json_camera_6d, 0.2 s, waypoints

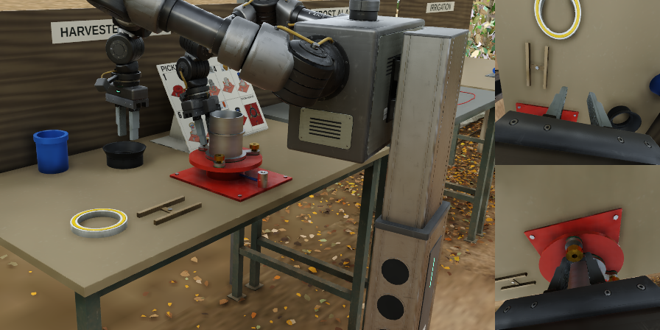R -114 -74 1643, 20 97 13, 64 -23 73, 30. L -296 -80 1406, -4 94 33, -74 -25 63, 38. Base. Camera 565, 3 -95 -33
{"right": {"position": [-0.114, -0.074, 1.643], "rotation": [-0.743, 0.065, 0.667, 0.639, -0.230, 0.734], "gripper": 0.030}, "left": {"position": [-0.296, -0.080, 1.406], "rotation": [-0.672, 0.217, -0.708, -0.740, -0.248, 0.626], "gripper": 0.038}, "base": [0.000, 0.000, 0.000]}

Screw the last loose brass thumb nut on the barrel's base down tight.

{"right": {"position": [-0.130, -0.080, 1.659], "rotation": [-0.742, 0.070, 0.667, 0.639, -0.227, 0.735], "gripper": 0.030}, "left": {"position": [-0.297, -0.079, 1.405], "rotation": [-0.672, 0.220, -0.707, -0.740, -0.247, 0.626], "gripper": 0.038}, "base": [0.000, 0.000, 0.000]}
